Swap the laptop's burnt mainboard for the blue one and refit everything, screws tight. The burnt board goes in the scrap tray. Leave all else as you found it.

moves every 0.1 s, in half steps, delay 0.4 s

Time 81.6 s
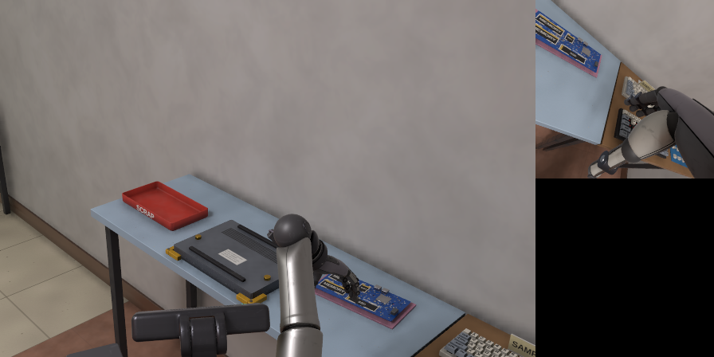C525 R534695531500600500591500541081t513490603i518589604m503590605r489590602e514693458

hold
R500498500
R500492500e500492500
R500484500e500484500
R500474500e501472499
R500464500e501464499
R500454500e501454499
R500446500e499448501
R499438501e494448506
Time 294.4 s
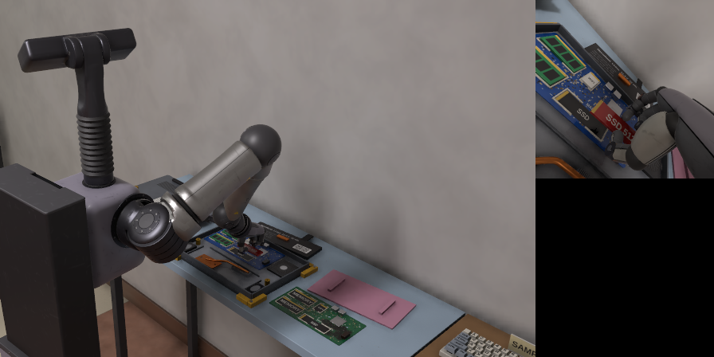C525 R489734641501599514568488572010t515524590i515554592m505537554r492535548e494633581

R500512500
R496506499
R493502499
R487502498
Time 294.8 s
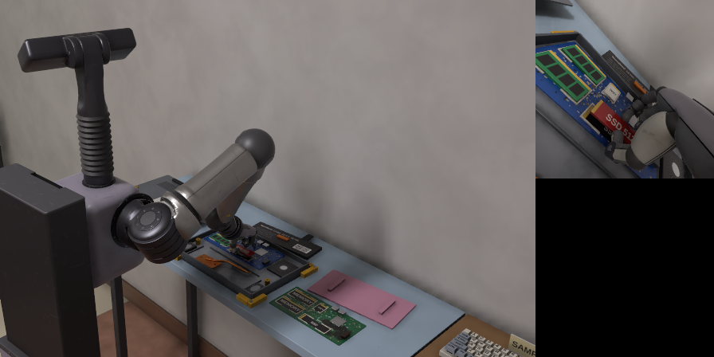C525 R486741645501599516568488572010t515524590i515554592m505537554r492535548e493639586

hold
hold
hold
hold
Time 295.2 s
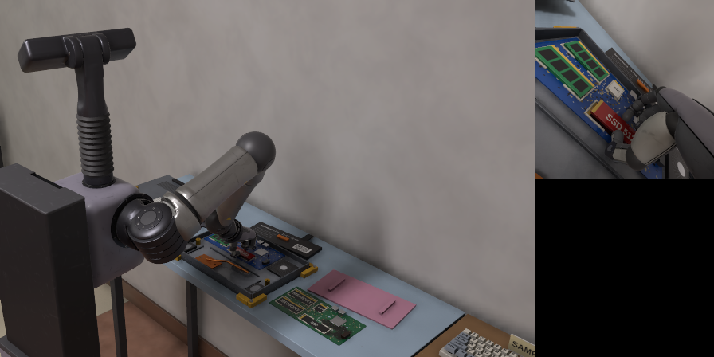C525 R485742645501599516568487572009t515524590i515554592m505537554r492535548e493640586

Rt500502499
Rt500501500i500499500
Rt500499500i500501500
Rt500497500i500502500
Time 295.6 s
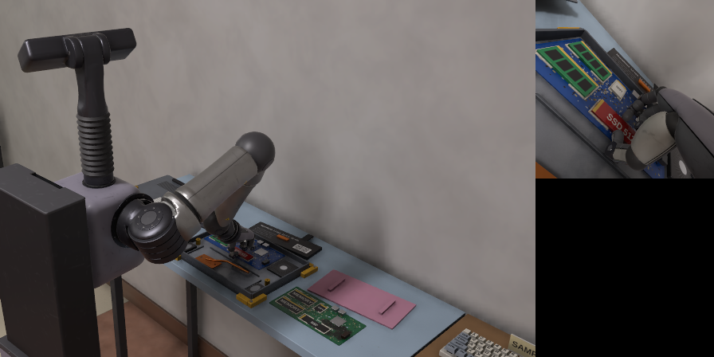C525 R484742645501599516568487572009t515524590i515554592m505537554r492535548e493640587

Rt500496500i500504500
Rt499493501i499508500m500499503r500499503
Rt499495500m500500505r500499505
Rm500500505
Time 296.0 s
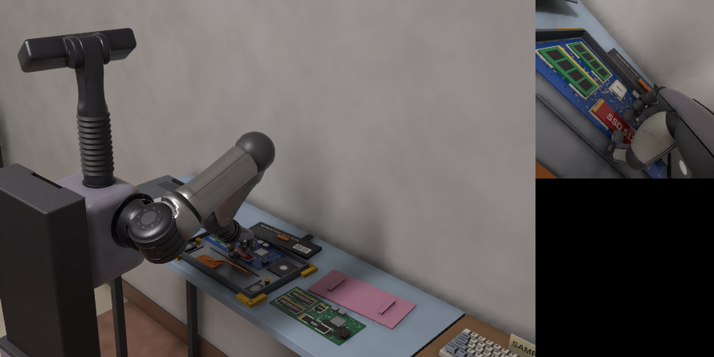C525 R484742645501599516568488572010t515523590i515554592m505537554r492535548e493640587

Rm500500505r500500504
hold
Rm500500503r500500502
R497496500
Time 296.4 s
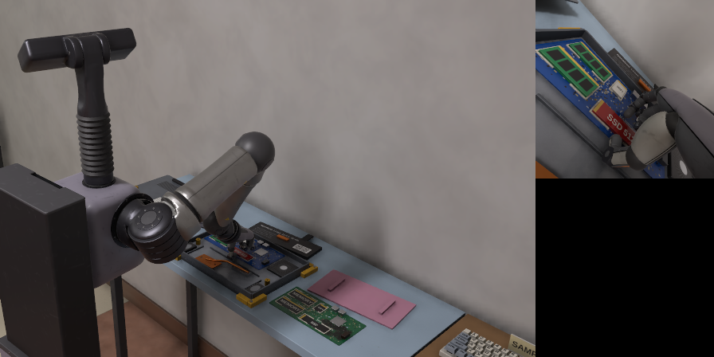C525 R484742645501599516568488572020t514517590i514562592m505537558r492534552e493640587

R497490500m500500501
R499472501
R496458507
R490456532
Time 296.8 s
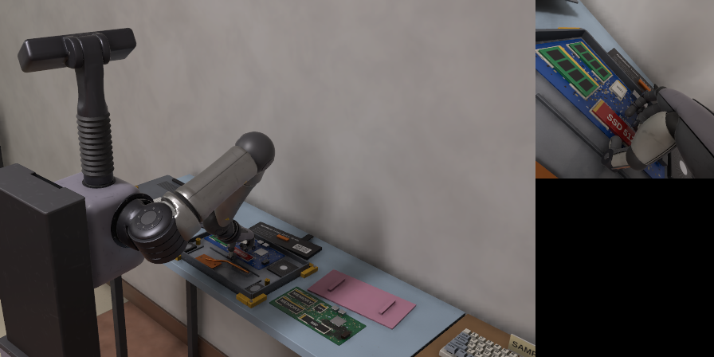C525 R484742645501599516568487572021t514516590i514563592m505537562r492534555e493640587

R484466564
R478480595499502501500
R474492610
R472500612e450532558
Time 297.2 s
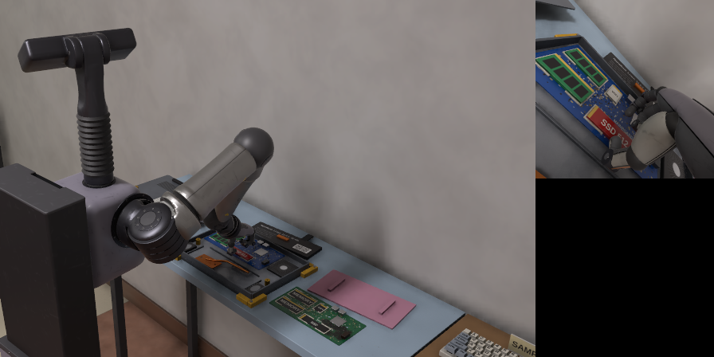C525 R484737646501599516568488572021t514516590i514563592m505537562r492534555e492636586

R474506599
R483520568
R490534535500500500500
R496538513
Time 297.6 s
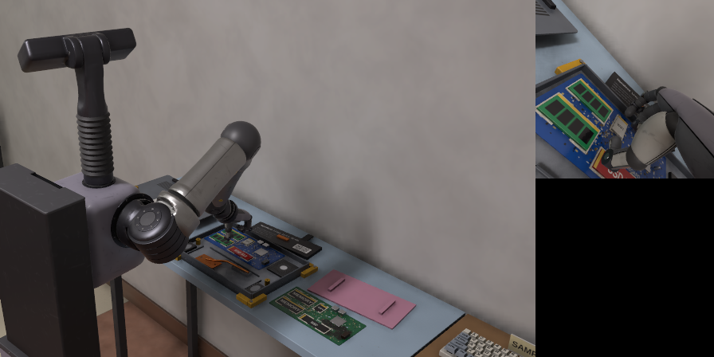C525 R480735663501599515569489572021t514516590i514563592m505537562r492534555e483637594

R497532503
R499520501
R499510499
hold
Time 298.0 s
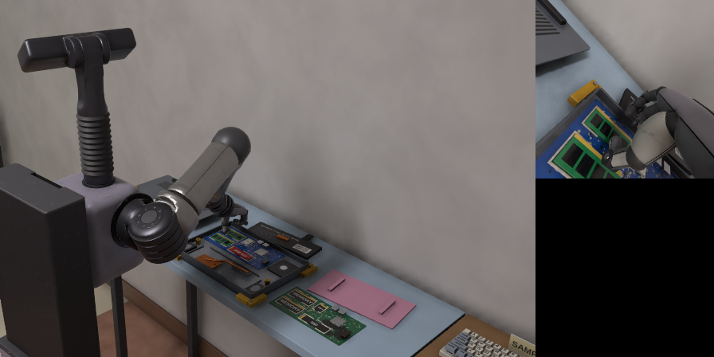C525 R478739672501599514569489572021t514516590i514563592m505537562r492534555e479644599

hold
hold
R500476500t500499501
R500456500
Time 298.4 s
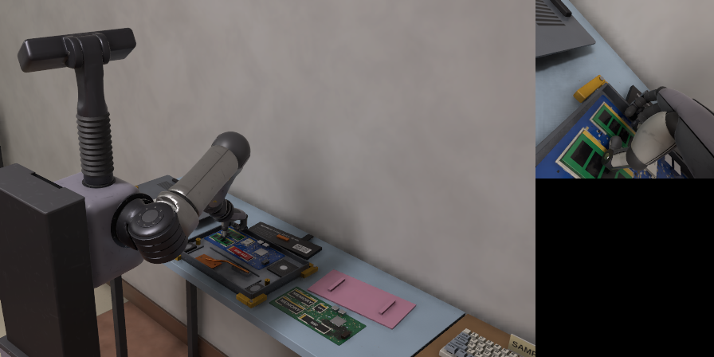C525 R478742672501599515569489572021t514517590i514563592m505537562r492534555e479646600

R500454500
R497470497
hold
hold
hold
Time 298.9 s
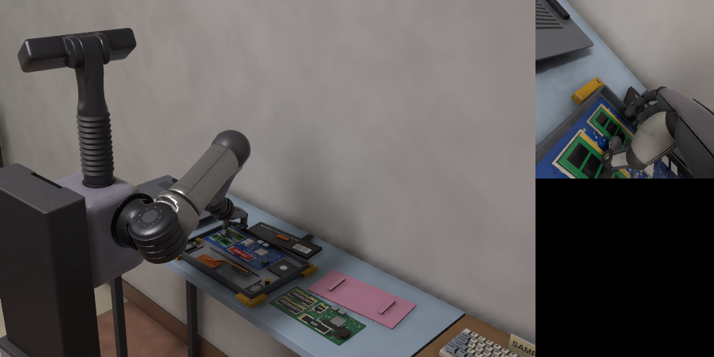C525 R478738672501599515569489572021t514516591i514563592m505537562r492534555e479642599

hold
hold
hold
hold
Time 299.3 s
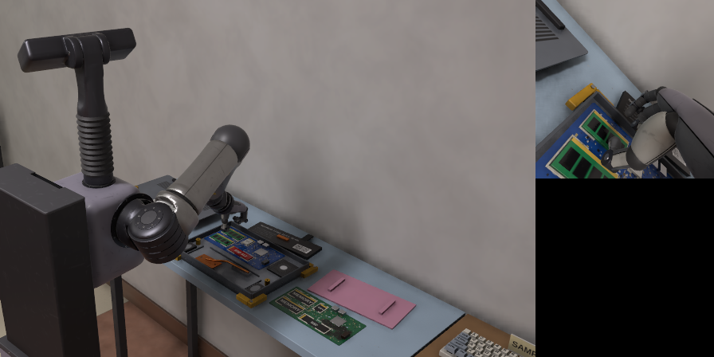C525 R478735672501599515569489572022t514516591i514563592m505537562r492534555e479641598

hold
R499488490500512503500t500505500i500495500
R499478482501528507500
R497478469503552511500i500495500
R496486459504572516500t501503500i501496500
R493494450506586517500
R493498448504590518500
R492500446504592518500t500499499i500498499
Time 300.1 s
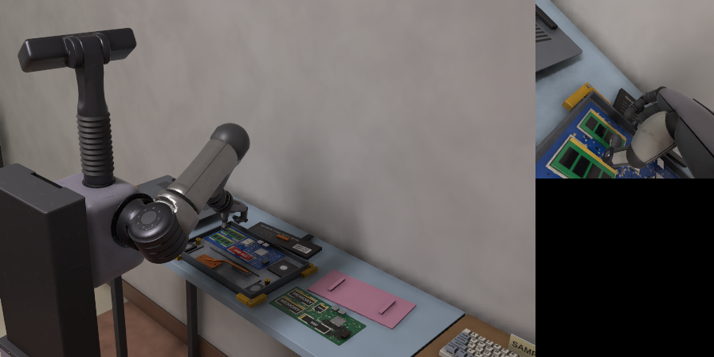C525 R478733669499599515578491562015t514520591i514558592m505537562r492534555e479639598

R493500445506592520500t500502498i500496498m500500498r500500498
R493500445506592520500t500498500i500500499m500499500r500500501
R495500446506592520500t500502500i500498500m500500499r500500499
R493500448504592518500t500501501i500502501m500500501r500500501
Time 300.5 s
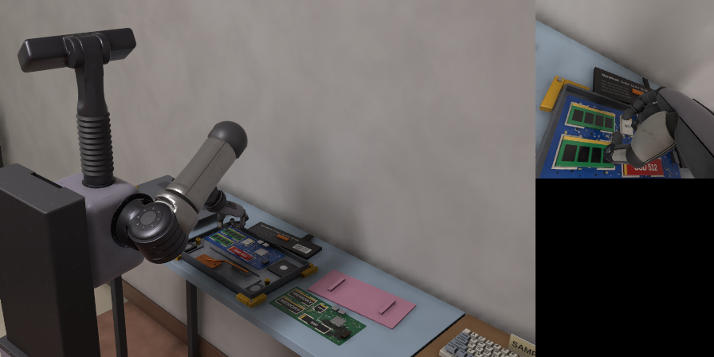C525 R477732661498598519599499517012t514522591i515555592m505537562r492534555e478639598

R493500448504592518500
R492500446504592518500
R492500446504592521500
R492500446504592521500
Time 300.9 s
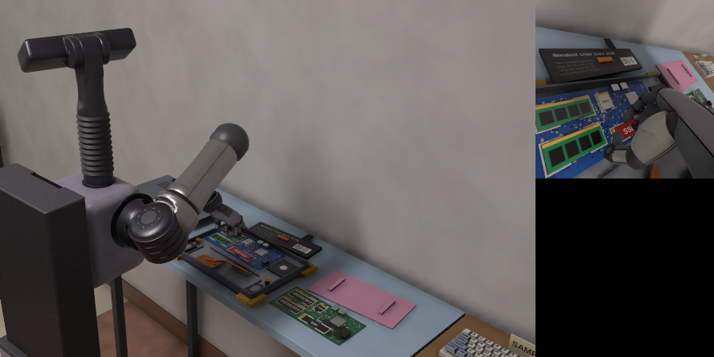C525 R476733652498597524593511465010t514523590i515554591m505536562r492534555e479640598

R493500448506592520500
R493500448506592520500
R493498448506592520500
R493498450504586518500
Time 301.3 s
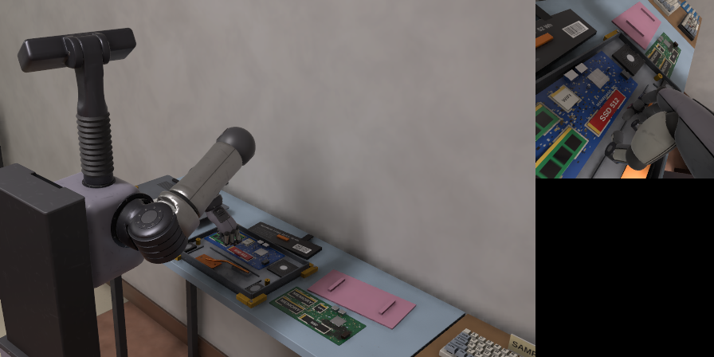C525 R475733644500596527560522423010t514523591i515555591m505536562r492534555e484642596

R493498456503578517500
R493500465503562514500
R496500473501548510500
R496500484501530507500
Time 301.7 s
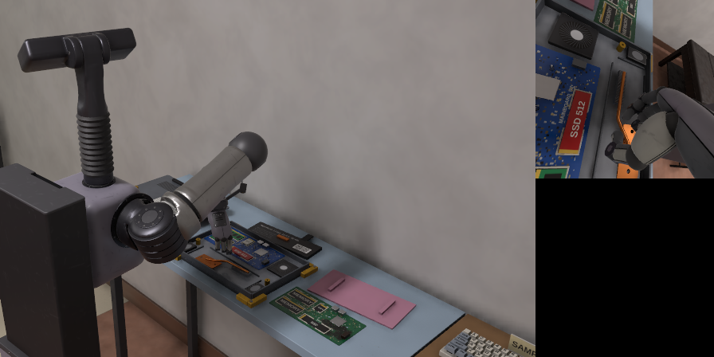C525 R475733635504596529511529405010t514523591i515555591m505537562r492534555e491642590

R497498491500514503500
hold
hold
hold
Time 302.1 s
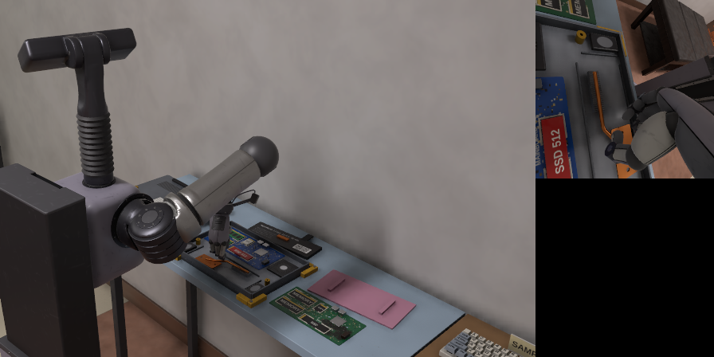C525 R474733630507596529479529407010t514523591i515555591m505537562r492534555e496642585

R499516504500504500500t500501500i500499500
R500532508500506500500t500504499i500497499m500500498r500500498
R500542511500508500500t500501500i500499500m500500501r499500500
R501540513t500503499i500497499m500500499r500500499
R501534510t500501500i500499500m500500501r500500501
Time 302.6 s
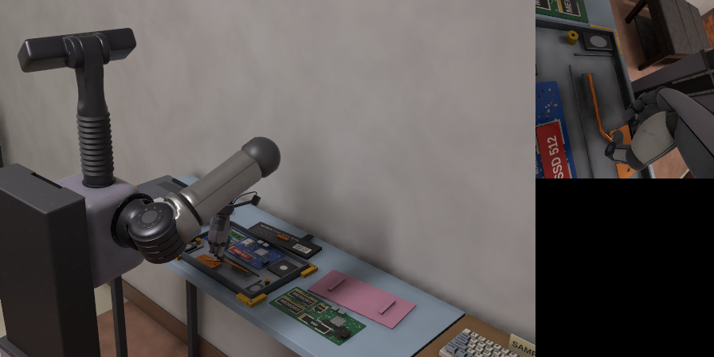C525 R474733630507596528477529407010t514524591i515555591m505537562r492534555e496642585

R501528507501502499500
Ri500500501
R499508501i500498500
Rt500498500i500501500
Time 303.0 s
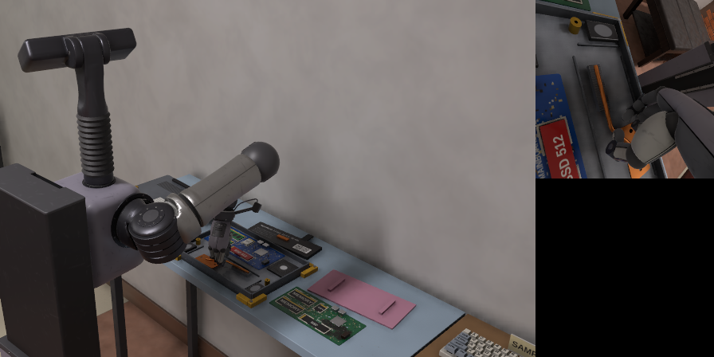C525 R474740632508596528474529408006t514526590i515553591m505536562r492534555e496647588

Rt500500501i500500501
Ri500500501
Rt500501500
Rt500505500i501494500
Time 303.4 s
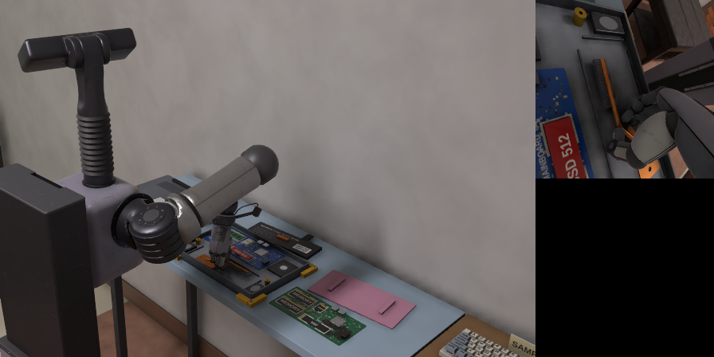C525 R475742632509595528473530408006t514526590i515553591m505536562r492534555e495649589

hold
Ri501494500
Rt500498499i500494499
Rt500500498i500497498
Rt501507496i501493495m500500498r500500498
Rt502514493i503489492m500500497
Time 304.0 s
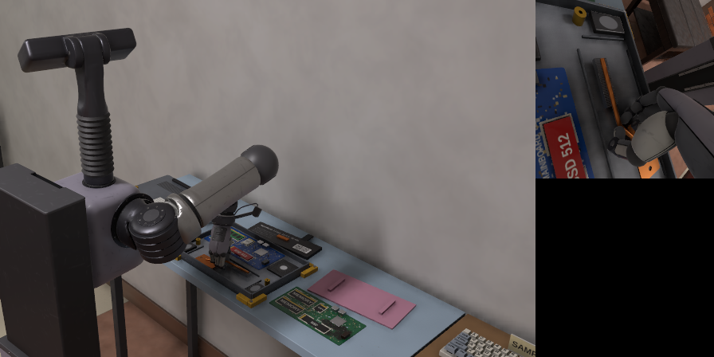C525 R475742632509595528473530408000t514530591i516547592m505536562r492534555e495649589

Rt502515492i503488492r500500497
Rt502514493i503487492m500500497
Rr500500498
R499498501m500500497r500500498
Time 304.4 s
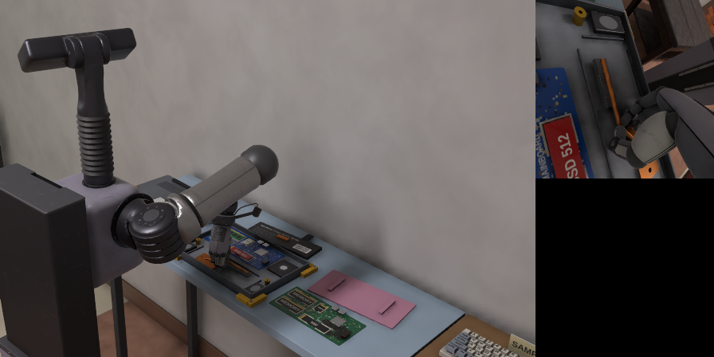C525 R475742632509595529473530408000t515531589i516544591m505536561r492534554e495649589

R499496501i503487491r500500498
R499494501
R499488499m500500498r500500498
R500476500
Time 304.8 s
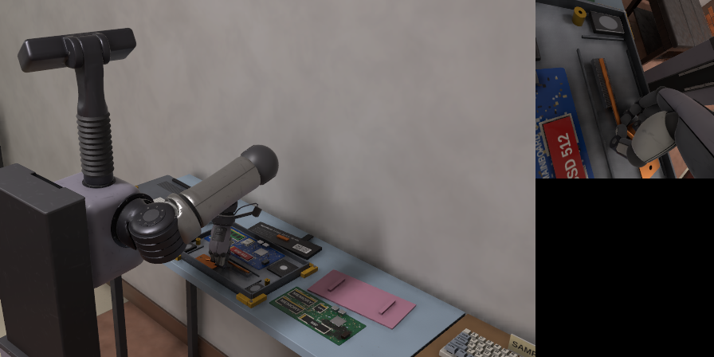C525 R475742632509595528473530408000t514532589i516544591m505537557r492534551e495649589

R503460500
R521456507m500501498r500501498
R548464517497500500500
R573480526494500500500
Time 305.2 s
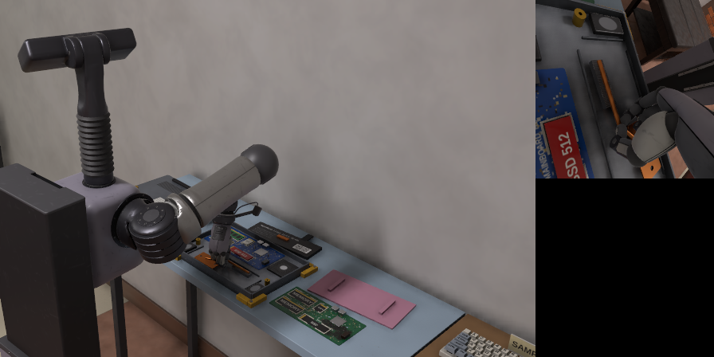C525 R475741633509595529473530408000t514532589i516544591m506537555r492534549e496648588

R590490532
R599496535496500499500i503487490r500501499
R600496536494500497500
R599498535
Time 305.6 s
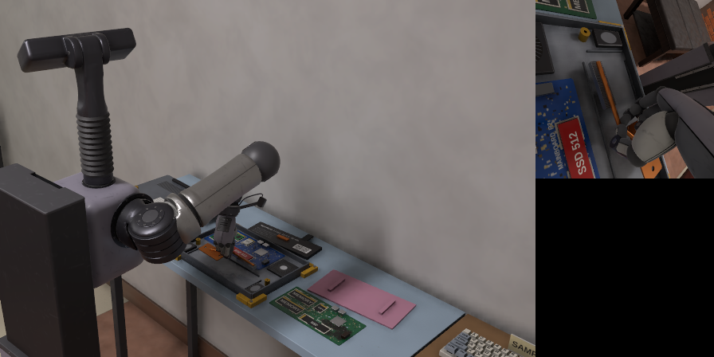C525 R481735635509596528473529408000t514532589i516544591m506538553r492535547e497646586

R597498536494500497500
R586502530
R563510522
R538512513499500499500
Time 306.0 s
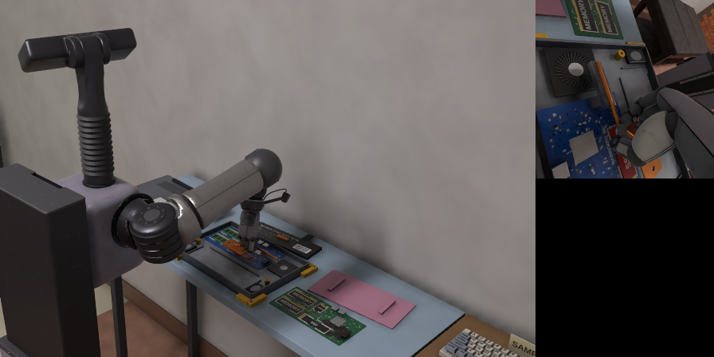C525 R498734641509597524473526407000t514532589i516544591m506538553r492536546e497652588

R517510506
hold
hold
hold
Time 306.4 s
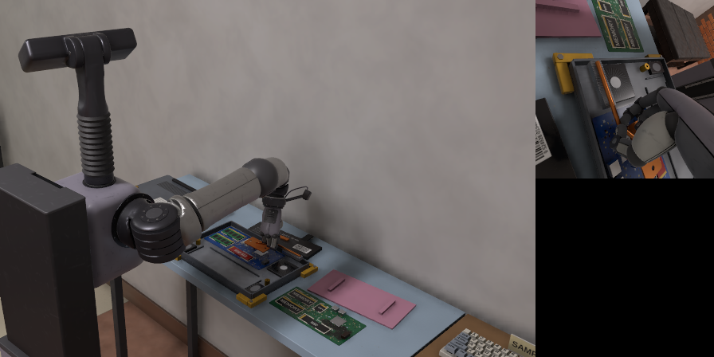C525 R510736645509597523473524407000t514532589i516544591m506538553r492536546e495659592

R499504501496506504500
R500510500491508508500
R500514500491508508500
R500514500
R497512500
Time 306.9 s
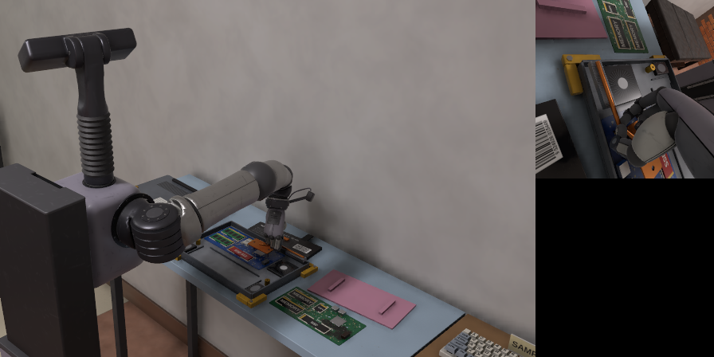C525 R511737645509597522473524407000t514532589i516544591m506538553r492536546e495661593

R497510500
R499508499
R499506499
R499506499
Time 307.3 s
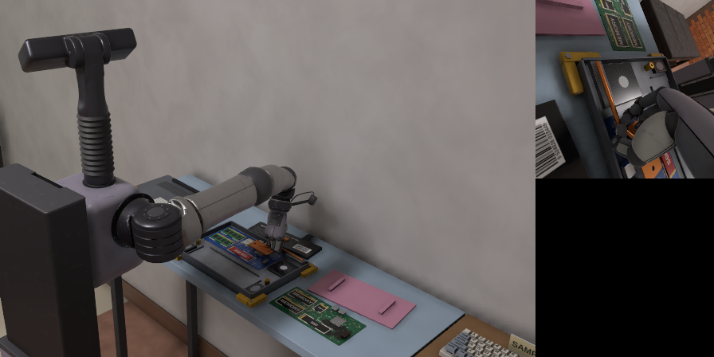C525 R511739645506598518469519407000t514532589i516544591m506538553r492536546e493666595

R499506499
hold
hold
hold
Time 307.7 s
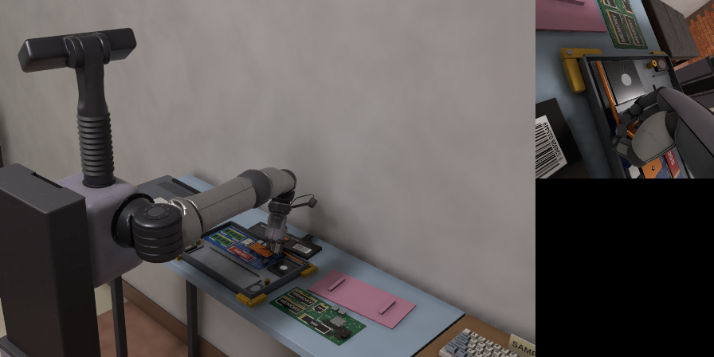C525 R511741645506598518469519407000t514532589i516544591m506538553r492536546e492667595

Rt501507497i501493496
Rt501500500i500499500
Rt500498500i500501500
Rt500497500i500503500
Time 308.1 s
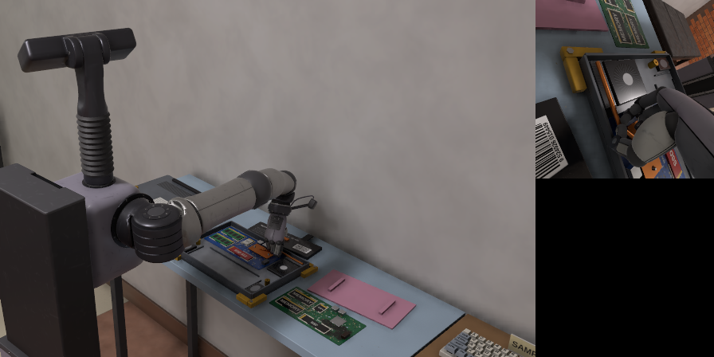C525 R511742645506598518469519407000t514532589i516544591m506538553r492536546e492667595

Rt500496500i500503499
Rt500493501i499507499m500499502r500499502
Rt500492502m500500505r500498505
Rt501492502m500499506r500498505
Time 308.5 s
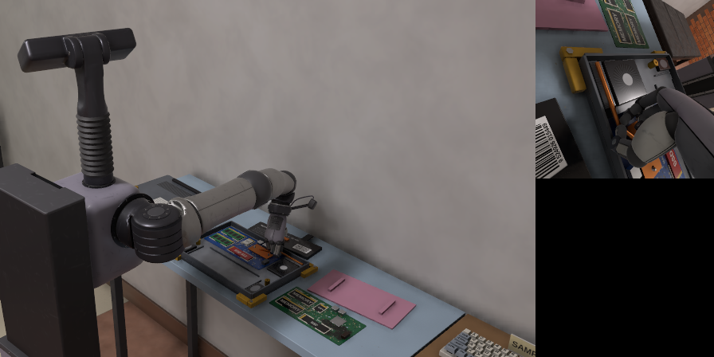C525 R511742645506598518469519407000t514531589i516546592m506538553r492536546e492667595

Rt501493502m500500506r500499505
Rt501493502m500500504r500500504
R499500501t501494502m500500503r500500504
R499498501t501495503
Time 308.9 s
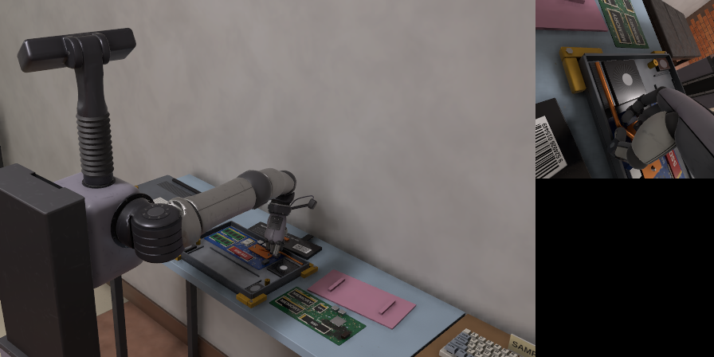C525 R511741645506598518469519407006t514526589i515553591m506537557r492534550e492667595

R500488500500498500500
R499472499499492499500t501495503
R500466506499476499500
R498472513496450496500t500502500
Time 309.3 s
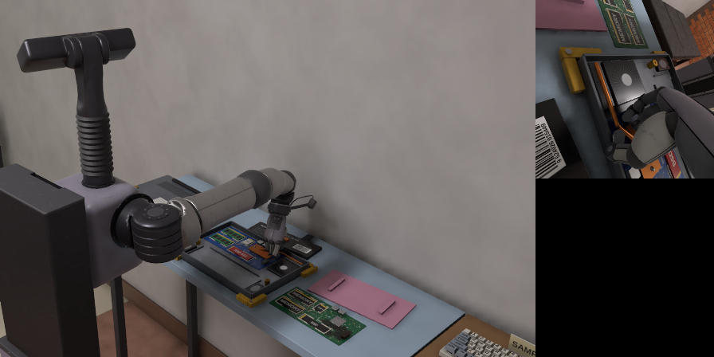C525 R511741645506598518469519407009t514524589i515553591m506536562r492534555e492667595

R501484521494428494500t500506499
R503490528494412491500
R504494533494404491500
R504494533494400491500e479470510
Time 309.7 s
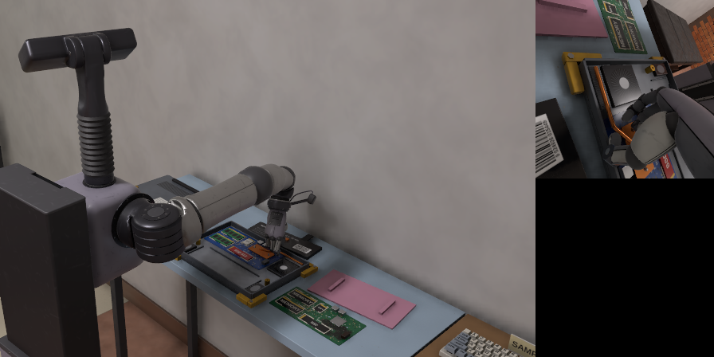C525 R511737646505598518480519404012t515520592i515553591m506536562r492534556e492664595

R504494533494400491500
R503492534494400491500
R503494534494400491500
R503494534494400491500
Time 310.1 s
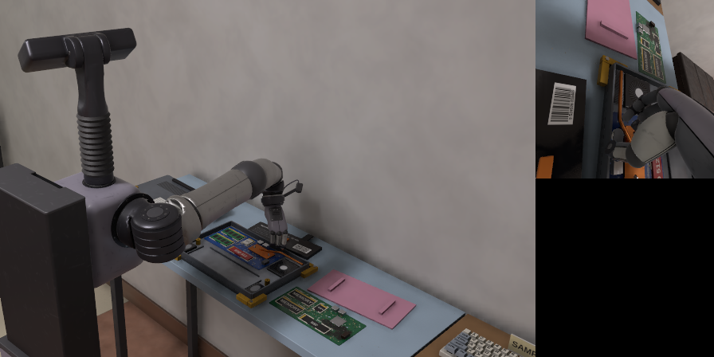C525 R512736651500599516532515407007t515526591i515553591m506536562r492534556e488661598

R504494533496400493500
R504494533496400493500
R503494531496400493500
R503494534494400491500
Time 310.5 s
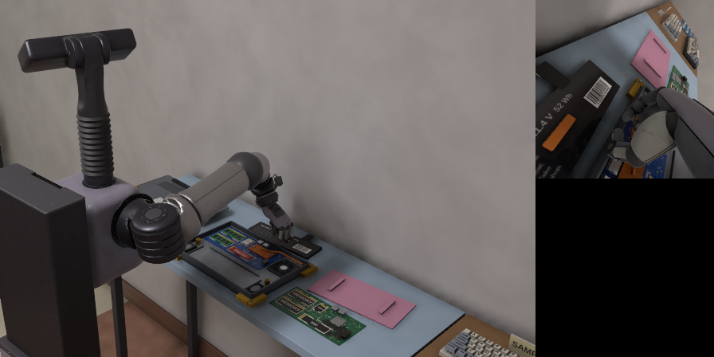C525 R512736656496599512579510439007t515526591i515553591m506536562r492534556e487656598

R501494533494400491500
R501494535494400491500
R501494533496404493500
R501494530497410491500
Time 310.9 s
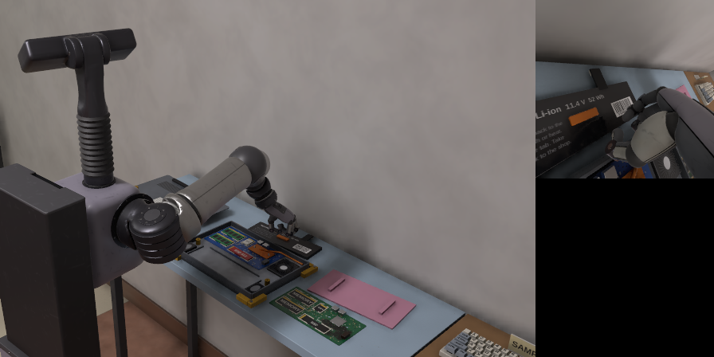C525 R513735661495600506600505492007t515526591i515553591m506536562r492534556e490651595

R501494524499422493500
R500496520497436494500
R500496514499456496500
hold
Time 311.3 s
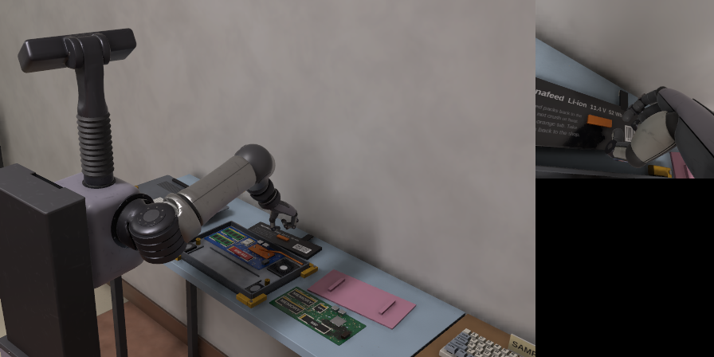C525 R514734667498600501589502546007t515526591i515553591m506536562r492534556e493649591

hold
R499498501500498500500
hold
hold
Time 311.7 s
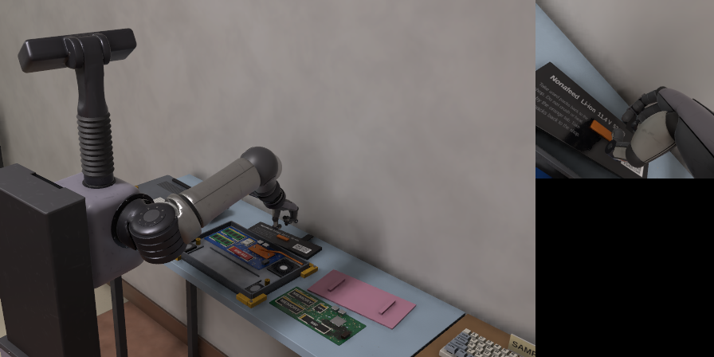C525 R514734670500600500571500570007t515526591i515553591m506536562r492534556e496650589

hold
R499498499500494500500
R499496499500486500500
R499496499500482500500
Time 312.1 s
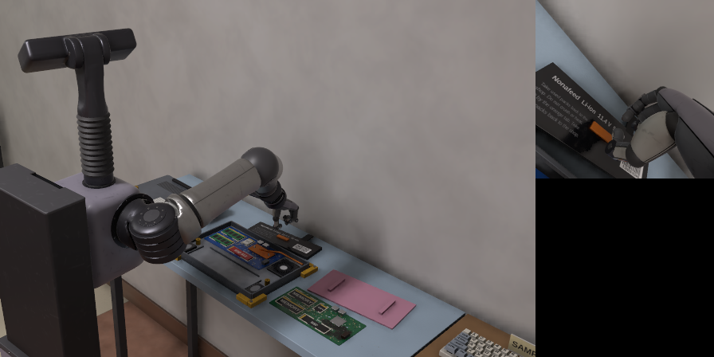C525 R514734670500600500571500571007t515526591i515553591m506536562r492534556e496650589

R499496499500482500500
R497498500500486500500
hold
hold
hold
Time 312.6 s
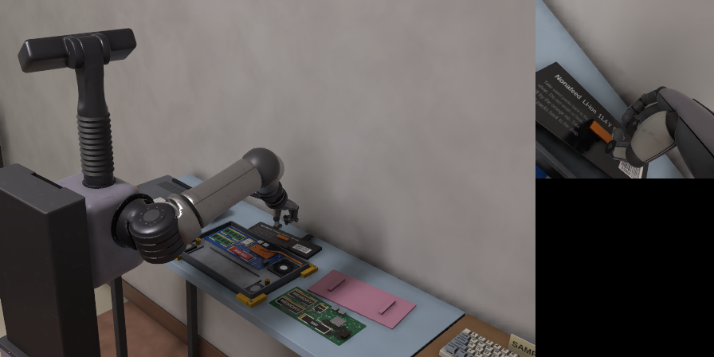C525 R515734670500600500566500576007t515526591i515553591m506536562r492534556e497650588

hold
R499516499t500498500i500502501
R500534500
R500546500i500502500
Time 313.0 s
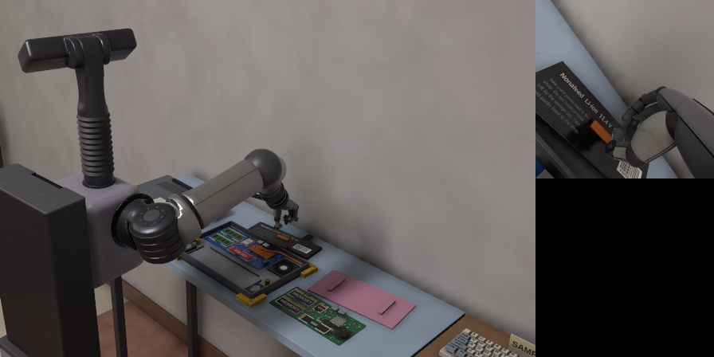C525 R514734670500600500562500579007t515526591i515553591m506536562r492534556e497650587

R499546501
R497538500
R497530500
R499518499
hold
